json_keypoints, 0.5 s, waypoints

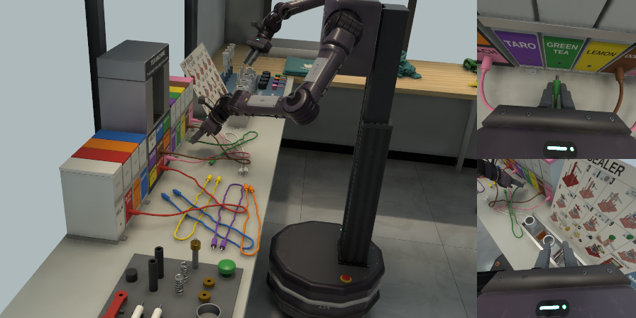R 443 -301 1014, 43 51 -74, 76 -64 0, 24. L 581 181 824, 65 -1 -76, -1 -100 0, 14. Base. Camera 197 1941 1620, 11 -89 -44, -99 -14 5
{"right": {"points": [390.9, -362.3, 1103.5, 425.9, -287.0, 1014.1, 459.3, -315.2, 1014.2]}, "left": {"points": [502.6, 181.6, 915.1, 580.8, 163.4, 824.3, 581.2, 197.7, 824.2]}, "base": [0.0, 0.0, 0.000]}

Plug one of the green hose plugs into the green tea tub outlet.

{"right": {"points": [390.2, -362.4, 1103.8, 425.1, -287.0, 1014.5, 458.5, -315.2, 1014.5]}, "left": {"points": [518.5, 179.5, 917.4, 595.5, 168.7, 825.5, 595.7, 189.0, 825.5]}}
